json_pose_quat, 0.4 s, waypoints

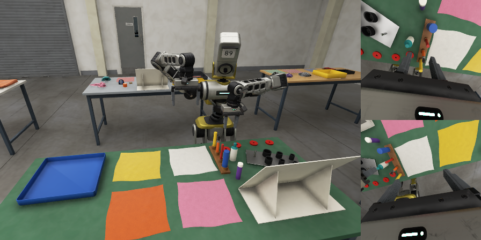R 389 -299 379, 0 0 -100, 0 -100 0, 110. L 410 -58 245, -1 0 -100, 2 -100 0, 45. Base. Camera 1303 -429 738, -89 10 -44, 11 99 1
{"right": {"position": [0.389, -0.299, 0.379], "rotation": [0.000, 1.000, 0.000, 0.000], "gripper": 0.110}, "left": {"position": [0.410, -0.058, 0.245], "rotation": [0.000, 1.000, 0.008, -0.003], "gripper": 0.045}, "base": [0.000, 0.000, 0.000]}

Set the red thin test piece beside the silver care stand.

{"left": {"position": [0.413, -0.089, 0.162], "rotation": [0.000, 1.000, 0.008, 0.001]}}
